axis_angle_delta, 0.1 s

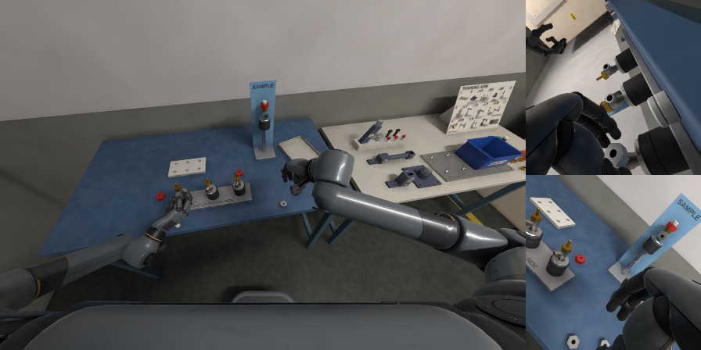R 462 -99 213, 0 1 -100, 93 37 0, 43, tips 17 17 123, 26 77 124, 6 76 124, -13 40 67. L 486 334 87, 98 18 -1, -18 96 -23, 35, tips 17 -21 123, 26 -73 125, 6 -73 124, -13 -40 66. Base. Head 0 52. Camera 125 0 697, 62 0 -79, 0 -100 0

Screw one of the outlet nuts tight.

right position: 0.0 0.0 0.0; gripper: 4.3; thumb: 0.0 -0.1 0.0; index: 0.0 0.0 0.0; ring: 0.0 0.0 0.0
left position: 0.0 0.0 0.0; rotation: 0.66 0.16 0.74 0.2; gripper: 3.2; thumb: 0.0 -0.3 0.0; index: 0.0 0.4 0.0; middle: 0.0 0.4 0.0; ring: 0.0 0.0 0.0
base: 0.0 0.0 0.0
